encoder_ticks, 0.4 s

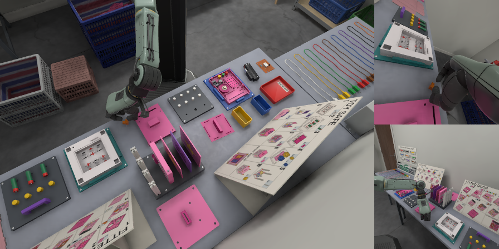R joints -11 17 62 -37 -83 99, 592 -26 27, 0 0 -100, 15 -99 0, 5, tips 23 39 129, 24 74 131, 8 52 89, -14 49 80. Torso joints 819. Base. Camera 956 258 770, -45 -4 -89, -12 99 1
1922,2243,2756,1624,1101,3169,5,23,39,129,24,74,131,8,52,89,-14,49,80,819,0,0,2048

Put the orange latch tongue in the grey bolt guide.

1922,2253,2711,1622,1130,3191,5,22,39,129,24,73,131,8,53,89,-14,49,79,819,0,0,2048
